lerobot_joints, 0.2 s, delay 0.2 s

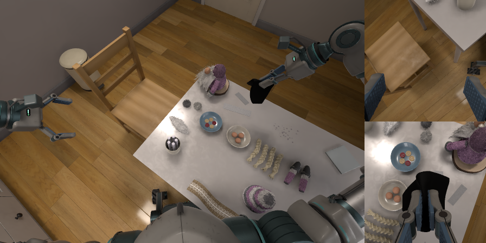R joints 142 68 -107 93 126 -86 138, 515 -334 263, 16 47 -87, 94 -34 -1, 7. L joints 100 79 -54 113 -61 87 -47, 450 305 261, 26 -54 -80, -96 -11 -24, 96. Torso joints 182. Base. Camera 190 -8 706, 43 -5 -90, -12 -99 0
{"right_j1.pos": 142.2, "right_j2.pos": 67.8, "right_j3.pos": -107.3, "right_j4.pos": 93.2, "right_j5.pos": 126.4, "right_j6.pos": -86.3, "right_j7.pos": 138.2, "right_grip.pos": 7, "left_j1.pos": 100.0, "left_j2.pos": 78.9, "left_j3.pos": -53.8, "left_j4.pos": 112.9, "left_j5.pos": -60.5, "left_j6.pos": 86.6, "left_j7.pos": -46.7, "left_grip.pos": 100, "t1.pos": 181.5, "forward.pos": 0.0, "left.pos": 0.0, "turn_left.pos": 0.0}

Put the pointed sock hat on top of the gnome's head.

{"right_j1.pos": 140.3, "right_j2.pos": 53.9, "right_j3.pos": -109.7, "right_j4.pos": 89.8, "right_j5.pos": 124.1, "right_j6.pos": -74.2, "right_j7.pos": 154.4, "right_grip.pos": 5, "left_j1.pos": 100.0, "left_j2.pos": 78.9, "left_j3.pos": -53.7, "left_j4.pos": 113.0, "left_j5.pos": -60.5, "left_j6.pos": 86.5, "left_j7.pos": -46.7, "left_grip.pos": 100, "t1.pos": 181.5, "forward.pos": 0.0, "left.pos": 0.0, "turn_left.pos": 0.0}
